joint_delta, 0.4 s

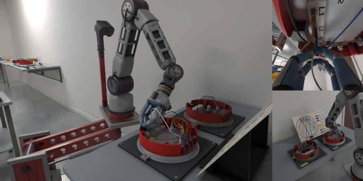R joints 70 15 131 -60 51 45, 296 -431 79, -62 -25 -74, 37 -93 1, 0, tips 17 -4 143, 18 4 146, -18 4 147, -18 -5 146. Torso joints 285. Base. Camera 23 -1037 414, 34 90 -27, 93 -36 -2

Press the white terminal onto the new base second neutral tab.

R499503502498499504520t502486504i500513501m500452453r500548453
